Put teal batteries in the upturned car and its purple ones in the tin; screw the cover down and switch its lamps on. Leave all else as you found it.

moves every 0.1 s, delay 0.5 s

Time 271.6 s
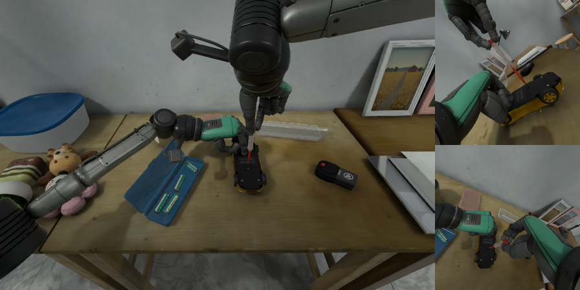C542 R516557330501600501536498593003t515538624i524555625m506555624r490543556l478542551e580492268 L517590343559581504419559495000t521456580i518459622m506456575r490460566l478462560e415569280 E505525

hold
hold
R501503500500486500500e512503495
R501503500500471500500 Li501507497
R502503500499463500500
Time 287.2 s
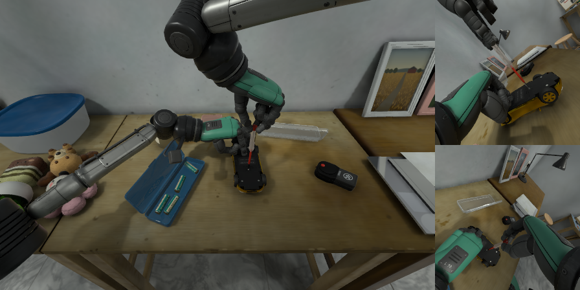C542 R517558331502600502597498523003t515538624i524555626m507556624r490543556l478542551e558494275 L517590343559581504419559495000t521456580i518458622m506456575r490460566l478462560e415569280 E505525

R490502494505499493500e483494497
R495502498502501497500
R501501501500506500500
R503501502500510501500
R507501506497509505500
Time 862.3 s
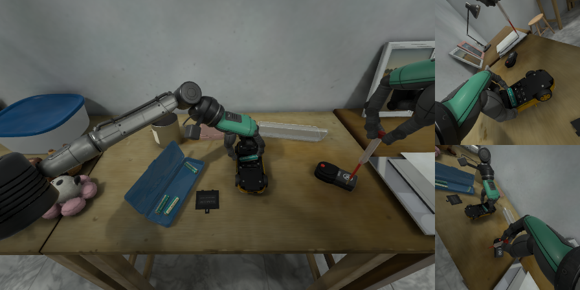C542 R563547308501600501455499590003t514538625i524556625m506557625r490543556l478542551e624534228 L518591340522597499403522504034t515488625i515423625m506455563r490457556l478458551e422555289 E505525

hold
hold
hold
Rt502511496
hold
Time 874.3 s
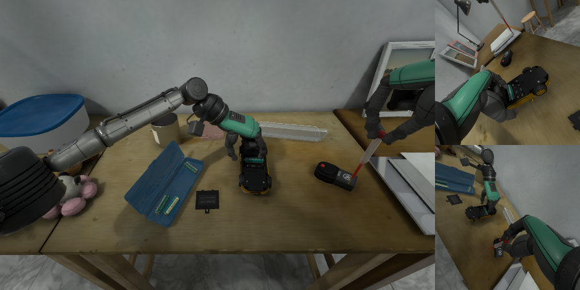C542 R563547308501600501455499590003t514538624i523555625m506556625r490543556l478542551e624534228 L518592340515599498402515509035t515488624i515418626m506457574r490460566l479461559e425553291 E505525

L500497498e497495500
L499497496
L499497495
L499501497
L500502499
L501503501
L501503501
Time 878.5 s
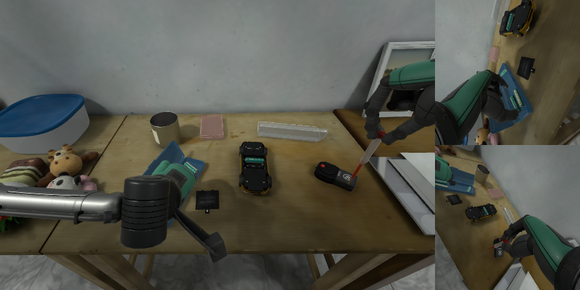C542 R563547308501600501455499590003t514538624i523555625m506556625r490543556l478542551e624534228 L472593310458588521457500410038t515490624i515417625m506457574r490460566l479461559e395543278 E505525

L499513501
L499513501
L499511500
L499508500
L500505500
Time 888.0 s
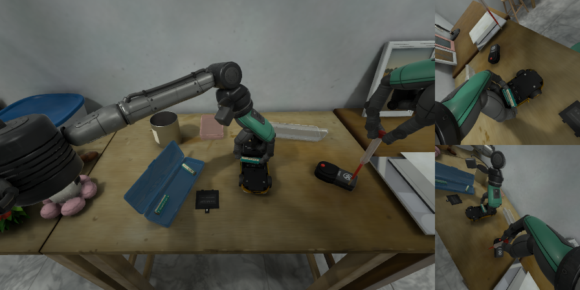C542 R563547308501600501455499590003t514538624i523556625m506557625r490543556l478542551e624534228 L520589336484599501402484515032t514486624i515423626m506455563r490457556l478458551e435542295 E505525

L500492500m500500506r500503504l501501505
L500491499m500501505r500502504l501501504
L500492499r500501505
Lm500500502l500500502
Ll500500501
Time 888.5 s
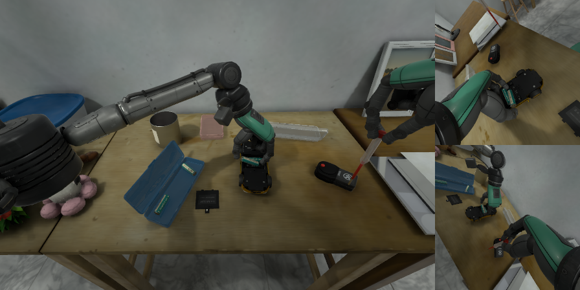C542 R563547308501600501455499590003t514538624i523556625m506557625r490543556l478542551e624534228 L519589336484599501402484515034t515488624i515420626m506456566r490458558l478459553e435542295 E505525

hold
L500500500
Lt500503500i500497499
L502500500500499502500t500508500i500491499
L503500499501498503500t500513500i500487500
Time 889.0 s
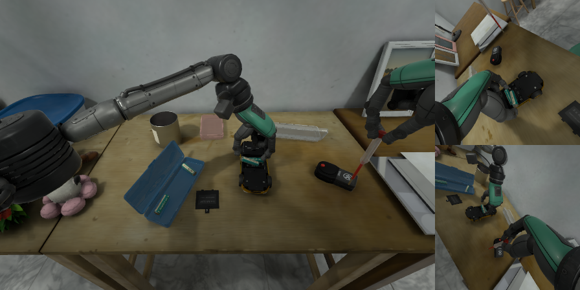C542 R563547308501600501455499590003t514538624i523556625m506557625r490543556l478542551e624534228 L519586336485599502402485515034t515487624i515419626m506457573r490460565l479461559e435541295 E505525

L505499499501498503500
Rt502510497m500495498 L504499499501498503500e506493501
L504499500501498503500
L504499500501498503500
L505500499500498503500
L504501499500498503500
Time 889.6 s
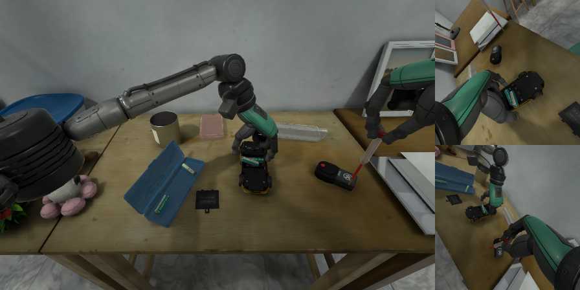C542 R563547308501600501455499590003t514538624i523556625m506557625r490543556l478542551e624534228 L520586336482598502403482513050t515497624i515408625m506456574r490460566l479461559e436541295 E505525

L503504499501499503500
L502507500
L501509500
L500510500
hold
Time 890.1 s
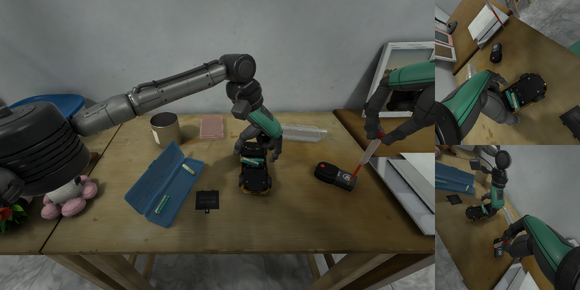C542 R563547308501600501455499590003t515538624i523556625m506556625r490543556l478542551e624534228 L522586336477597502403477510055t515501624i515406625m506456574r490460566l479461559e440538296 E505525

hold
hold
L502499500t500496500i500503500
L505499500t500490500i500508500
Lt500487500i500512500
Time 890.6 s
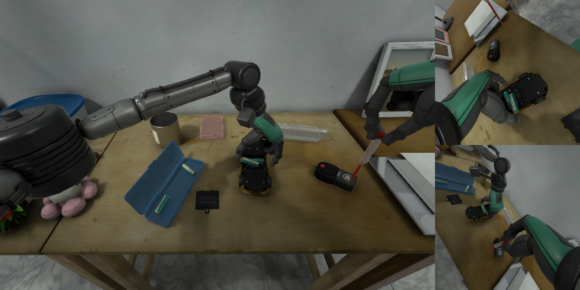C542 R563547308501600501455499590003t515538624i523556625m506556625r490543556l478542551e624534228 L523590336475597503404474509055t515501624i515406625m506456574r490460566l479461559e441539295 E505525

Lt500487500i500512500
Lt500498500i500502500
Lt500497500i500503500m500500498r500500499l500500499
Lt500492500i500507500m500500497r500500497l501500497
Li500508500m500500497
Lt501488499i501512499m500500497r500500497l501499497
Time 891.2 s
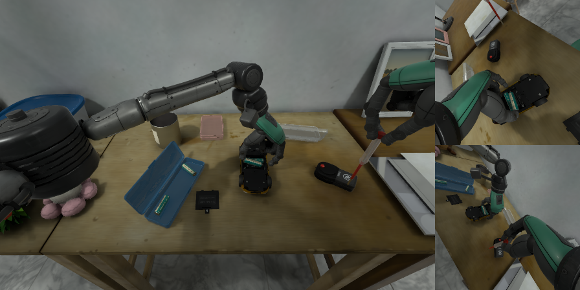C542 R563547308501600501456499590003t515538624i523556625m506556625r490543556l478542551e624534228 L524590336475597503404474509039t515490624i515416625m506456574r490460566l479461559e442540295 E505525

L500500500t501488499i501512499m500500497r500500497
Li501512499m500500497r500500497l500500498
Lt501489499i501513499m500500497r500500497l500500498
Lm500500497r500499497l500500498
Li501512498m500500497l500499498
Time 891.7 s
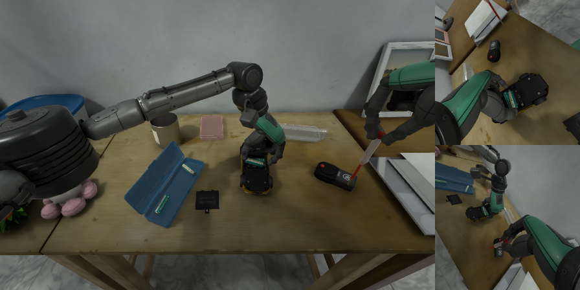C542 R563547308501600501455499590003t515538624i523556625m506556625r490543556l478542551e624534228 L524590336475597503404474509034t515487625i515419626m506456571r490460563l479461557e442540296 E505525

Lt501488498m500500497r500499498l500499498
L498501500499500495500m500499498r500499498
L496503500499500487500i501511499m500499498l500499499
L496503501499499487500m500499499r499499499
L497502500r499498499
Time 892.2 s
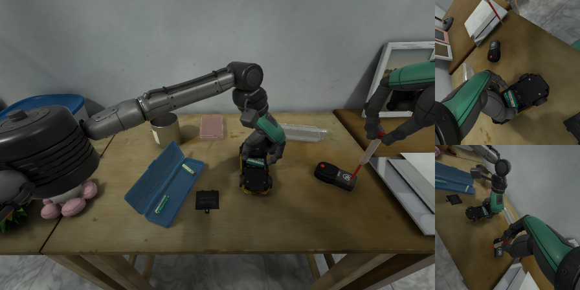C542 R563547308501600501455499590003t515538624i523556625m506556625r490543556l478542551e624534228 L524590336475597503404474509031t515485625i515421626m506456566r490460558l479460553e443540296 E505525

L500501500500500498500
hold
hold
L500500500t500492499i500507499
L500499500t500498500i500502500
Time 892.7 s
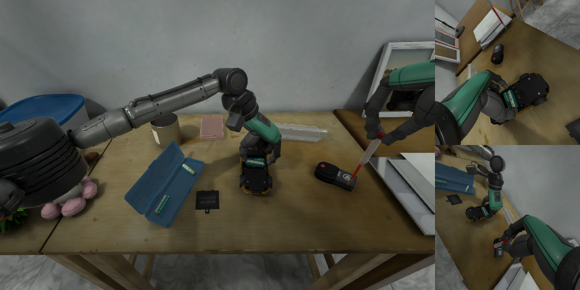C542 R563547308501600501455499590003t515538624i523556625m506556625r490543556l478542551e625534228 L524591336487599501401487509032t515485624i515420626m506455563r490458556l478458551e437543295 E505525

L501497500t500501500i500499500
L502496500t500501500i500499500
L504496499500500501500t500501500i500499500
L506498499
L507500499500500502500
L507501499
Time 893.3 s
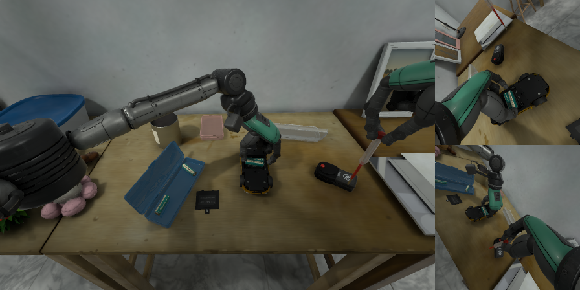C542 R563547308501600501455499590003t515538624i523556625m506556625r490543556l478542551e624534228 L524591336488599501401488509035t515487624i515419626m506455563r490457556l478458551e436544295 E505525

L504502499500500501500
L502504499
L501505499
L501505500t500498500
L501505500
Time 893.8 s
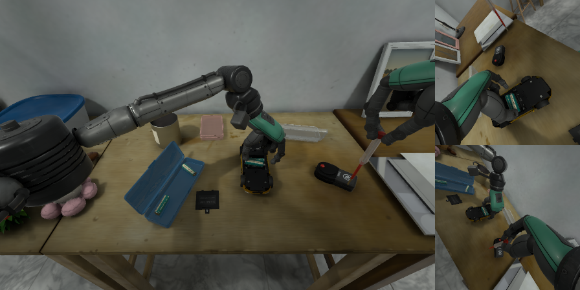C542 R563547308501600501455499590003t515538624i523556625m506556625r490543556l478542551e624534228 L526590336486599501401486509037t515489624i515418626m506455563r490457556l478458551e439543295 E505525

L501504500e500498500
L500503500t501498500
Lt501497500
Lt501496500
Rt500510497m500496499
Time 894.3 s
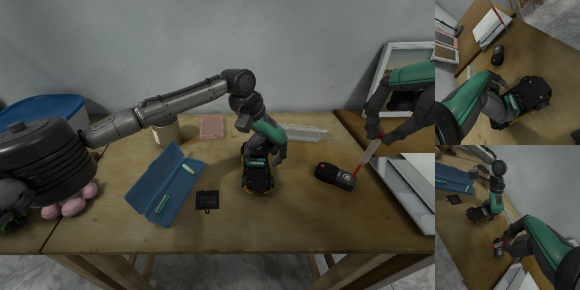C542 R563547308501600501455499590003t515538624i523556625m506556625r490543556l478542551e624534228 L527592336485599501401485509038t515490624i515418626m506455563r490457556l478458551e440544295 E505525

hold
L499495499t501496500
L498481499t501495500
L490472496503494499500t500498500m500501502r500501501l500501501
L476475489508485498500t499502500m500501506r500501502l500500503
L462485483511479498500m500502507r500502506l500501504
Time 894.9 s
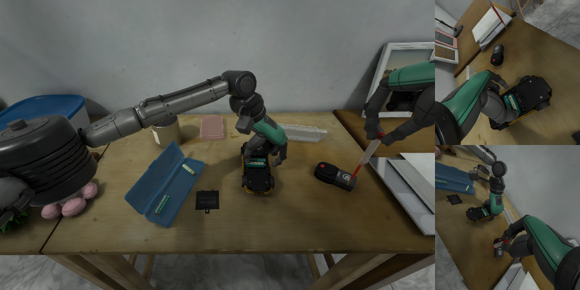C542 R563547308501600501455499590003t514538625i523556625m506556625r490543556l478542551e624534228 L527593336485599502402485509039t515490624i515417626m506455563r490457556l478458551e441543295 E505525

L457490480512476497500m500501507r500501504l501503504
L458493480512476497500m500500505r500501507l501502504e443490480
L459495479511475497500m500499504l501501504
L460495479511475500500r500501503l501500502
Rt502511497i499494498m500495498 L462498479511475503500r500500501l501500502
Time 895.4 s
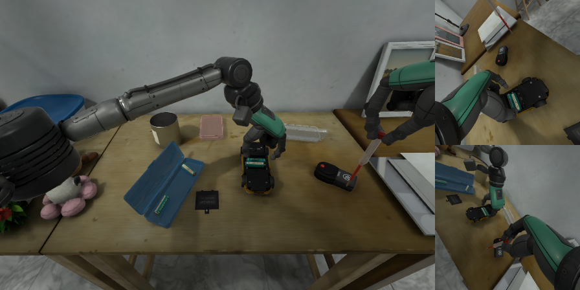C542 R563547308501600501455499590003t514538625i523555625m506556626r490543556l478542551e624534228 L523585334486599505401486499035t515487624i515417626m506456565r490458557l478459552e432539295 E505525

L465501480510475506500r500500501l500500501
L467503481509475508500
L469504482509475510500
L470505482509476512500
L471506482508475513500e513497510
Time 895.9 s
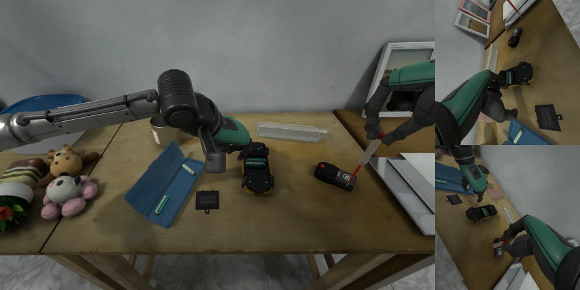C542 R563547308501600501455499590003t514538625i523555625m506556626r490543556l478542551e624534228 L502581325485597520410496456036t515489624i515417626m506456574r490460565l479461559e404536285 E505525

L470506483508475513500
L472510486507478512500
L475517490505483509500
L480523495503489506500
L485526500
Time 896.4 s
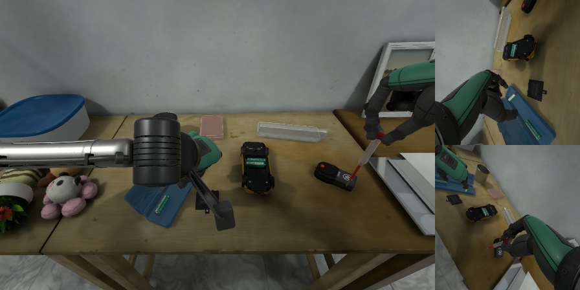C542 R563547308501600501455499590003t515538625i524556626m506556626r490543556l478542551e624534228 L484582316464589527437498422036t515489624i515417626m506456574r490460566l478461560e400535282 E505525

L490521501500498502500
L495511501
hold
hold
hold
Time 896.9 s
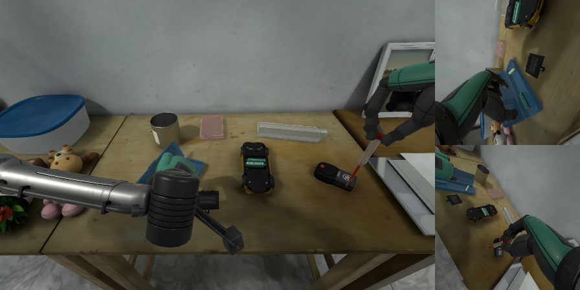C542 R563547309501600501455499590003t515538625i524556626m506556626r490543556l478542551e624534228 L470588311444580521466501406036t515489624i515417626m506456574r490460566l478461560e404538285 E505525

L499505500
L497510501e499500500
L496513501
L496511501
L498510500
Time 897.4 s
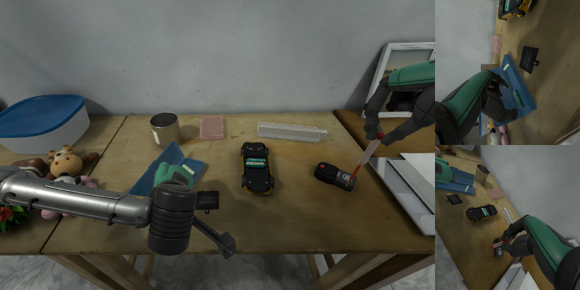C542 R563547309501600501455499590003t515538625i524556626m506556626r490543556l478542551e624534228 L467593311442579520468500405036t515489624i515417626m506456574r490460566l478461560e403540284 E505525

L499507500
L499504500
hold
hold
hold
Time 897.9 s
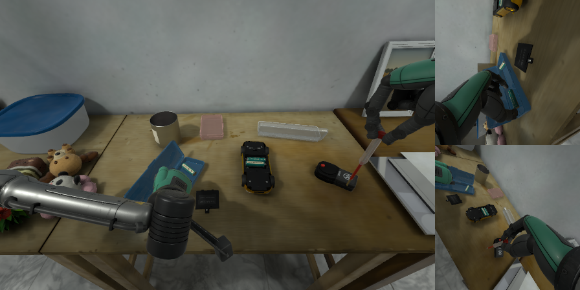C542 R563547308501600501456499590003t515538625i524556626m506556626r490543556l478542551e624534228 L466598311442579520468500405036t515489624i515417626m506456574r490460566l478461560e402541283 E505525

Rm500495497 Lt501495500i500505500
L500499500t500495500
Lt500495500i500505500
Lt500496500i500505500
Lt500498500r500500499
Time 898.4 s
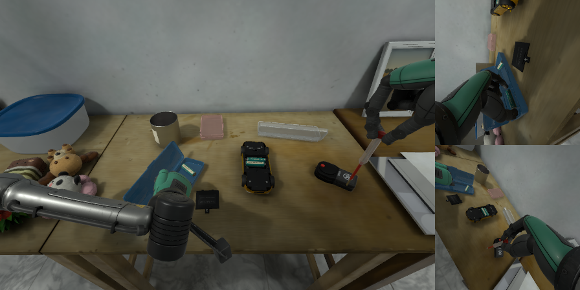C542 R563547308501600501455499590003t515538625i524556626m506556626r490543556l478542551e624534228 L466599311442579520468500405036t515489624i515417626m506456574r490460566l478461560e402542283 E505525

Lt501493499i501508499m500500497r500500497l501500498
Lt501492499
Lt501490499i501509499m500500497r500500497l501499497
Lt500490499m500500497r500500497
Lm500500497r500500497l501500498
Lm500500497r500500497l500500498
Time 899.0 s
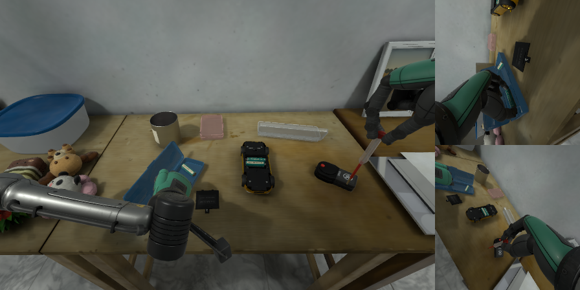C542 R563547308501600501455499590003t515538625i524556626m506557625r490543556l478542551e624534228 L466599311442579520468500405030t515485624i515423626m506456574r490460566l478461560e402541283 E505525

hold
Li501510499m500500497r500499497l500500498
hold
Lm500500497r500499498l500499498
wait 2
L503486499m500499498r500499499l500499499
L508474500500501500500
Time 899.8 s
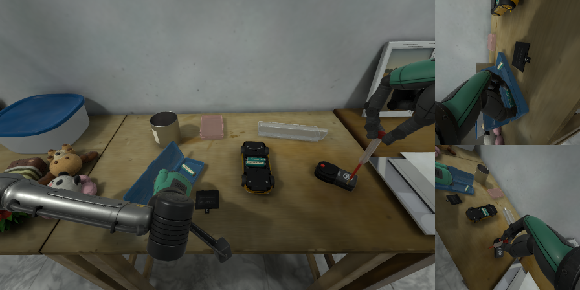C542 R563547308501600501455499590003t515538625i524556626m506557625r490543556l478542551e624534228 L466599311442579520468500405029t515484624i515423626m506456567r490460559l479460554e402541283 E505525

L516468503498506497500
L523472506495512494500t501491499r499499499
L529476510493518491500e494486497
L532481512492522489500e491488494
L533483514492524487500e488491492
L533484514491525487500
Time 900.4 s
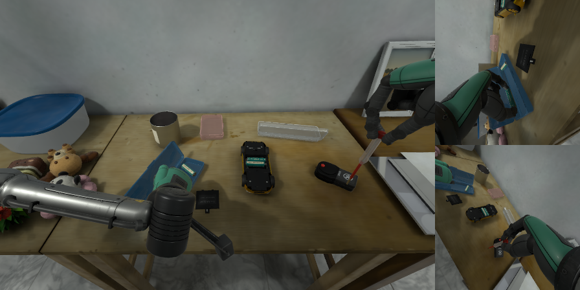C542 R563547308501600501455499590003t515538625i524556626m506557625r490543556l478542551e624534228 L467594311442579520467500406030t515484624i515423626m506455563r490458557l478459552e403540284 E505525

L534486515491525487500
L535487515491525488500
L536491515491525489500
L536494515491525489500
L537498516491525490500
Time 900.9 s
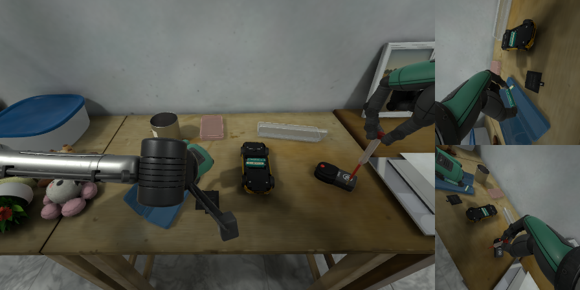C542 R563547308501600502455499590003t515538625i524556626m506557625r490543556l478542551e624534228 L482584316461589525440496420030t515484624i515423626m506455562r489457556l478458551e400534282 E505525

L537500517491526491500
L538502517491526491500e530509516
L538503516491525491500
L537505515492524491500
L532510513493522493500
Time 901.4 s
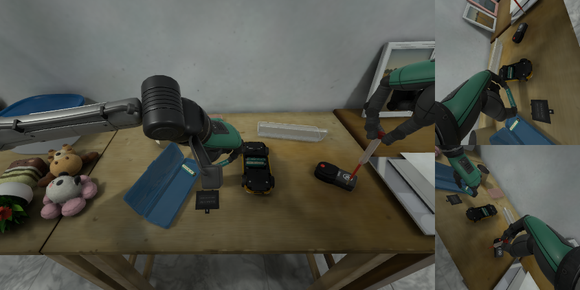C542 R563547308501600501456499590003t515538625i524556626m506557625r490543556l478542551e624534228 L501579323488597520412499453030t515484624i515423626m506455562r489457556l478458551e402535284 E505525

L520516509496514495500
L509520504
L501515500
hold
hold
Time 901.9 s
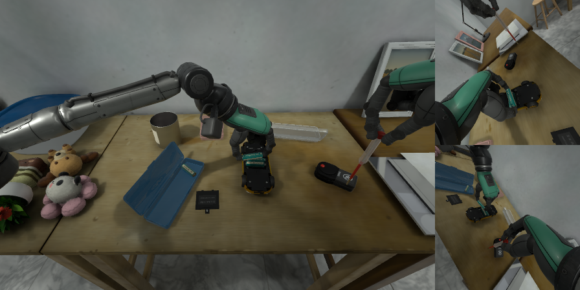C542 R563547308501600501456499590003t515538625i524556626m506557625r490543556l478542551e624534228 L520580330507600505400508495030t515484624i515423626m506455562r489457556l478458551e418540291 E505525

hold
L500505500500501499500
L500509500500503499500
L500510500
L501506500
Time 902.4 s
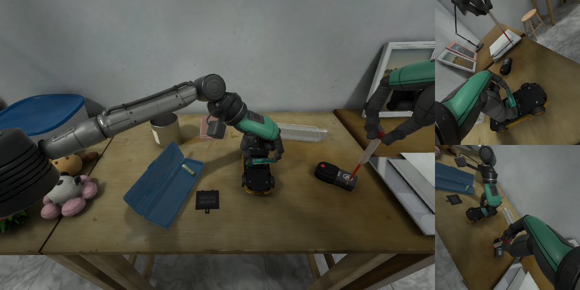C542 R563547308501600501455499590003t515538625i524556626m506557625r490543556l478542551e624534228 L526587332512599500401512507030t515484624i515423626m506455562r489457556l478458551e426546293 E505525

hold
hold
hold
Lt500495500i500505500
L499498500t500501500i500501500
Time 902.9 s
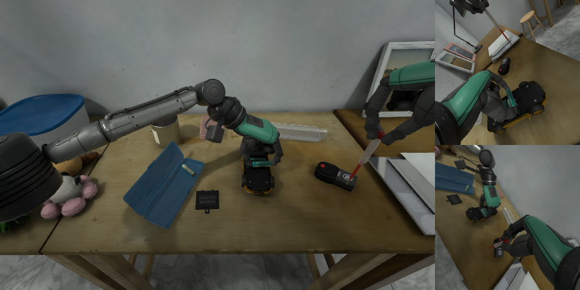C542 R563547308501600501455499590003t515538625i524556626m506557625r490543556l478542551e624534228 L526589332513599499401513509030t515484624i515423626m506455562r489457556l478458551e426548292 E505525

L499495500i500499500
Rt503511496 L500492500t500501500i500498500
L500490499t500502500i500498500
L500490499i500498500e499493501
Lt500501500i500498500m500501504r500502502l501501502
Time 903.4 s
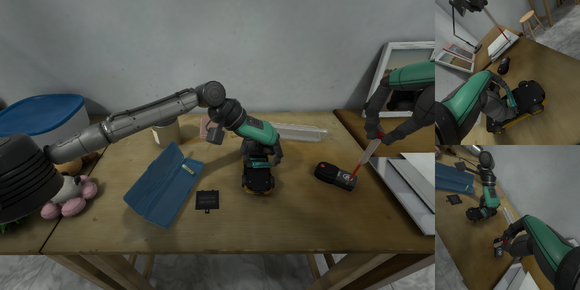C542 R563547308501600501455499590003t515538625i524556626m506557625r490543556l478542551e624534228 L526590332513599499401513509030t515484624i515423626m506455562r489457556l478458551e426548292 E505525

Lm500501506r500502506l500501503
Rt501510497m499495498 Lm500500506r500500505
Lm500500506r500500503l501501505
Lm500500506r500500502
L499499500500500499500t500506500i500494499r500500502l501501504
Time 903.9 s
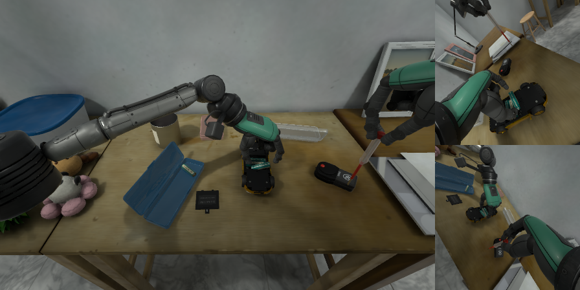C542 R563547308501600501455499590003t516538625i524556626m507556625r490543556l478542551e624534228 L526587332513599499401513509034t515487624i515420626m506455562r489457556l478458551e426547293 E505525

L497499500500500498500t500511500i500489499m500500502r500500502
L496499500500499496500t500512500i500488500r500500502
L495500499500499496500i500492500r500500502
L495500500500499496500
L495499500499499496500r500501501
